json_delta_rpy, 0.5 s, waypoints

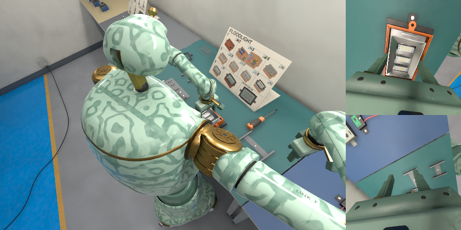R 307 -428 190, 0 0 -100, -84 54 0, 52. L 348 -6 64, 1 0 -100, -95 31 -1, 79. Base. Camera -97 -331 855, 34 49 -81, 65 -74 -18

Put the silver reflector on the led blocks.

{"right": {"position": {"x": 0.0, "y": -0.1, "z": 0.0}}, "left": {"position": {"x": -0.2, "y": 0.2, "z": -0.3}, "rotation": {"roll": 0.0, "pitch": -0.1, "yaw": 0.0}, "grip": 0.86}, "base": {"forward": 0.1, "left": -0.2, "turn_left": 0.0}}
